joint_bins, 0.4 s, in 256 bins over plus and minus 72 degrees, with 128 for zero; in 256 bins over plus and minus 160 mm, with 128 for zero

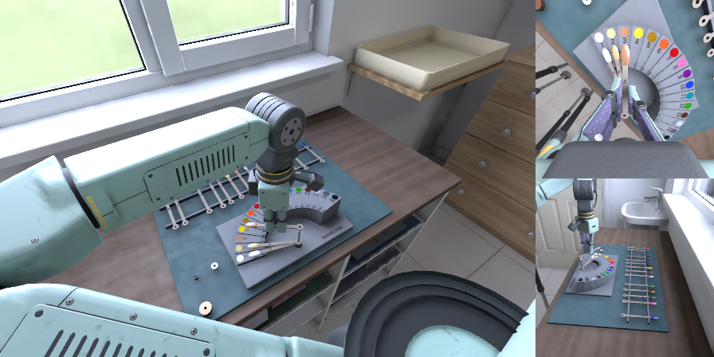R joints -55 107 80 137 71 84 47, 529 -88 106, 0 0 -100, 78 -63 0, 7. Torso joints 610. Base. Camera 273 91 546, 60 -38 -70, -57 -82 -3

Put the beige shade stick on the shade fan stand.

129 125 136 130 136 124 126 1 128 128 128 128
